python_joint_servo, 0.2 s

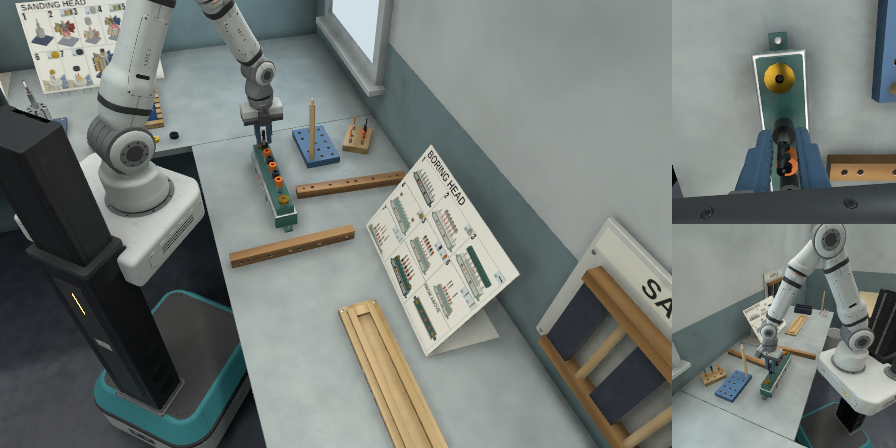R joints 23 23 131 0 26 115, 415 -150 135, 0 0 -100, 68 -73 0, 19. Torso joints 552. Base. Camera -568 -759 1019, 64 24 -73, 39 -92 4
arm.servo_j([0.398, 0.401, 2.293, -0.006, 0.446, 2.004])
arm.gripper.move(0.019)
torso.move(0.552)
base.move(0.000, 0.000, 0.000)

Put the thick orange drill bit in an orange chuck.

arm.servo_j([0.397, 0.379, 2.291, -0.006, 0.470, 2.004])
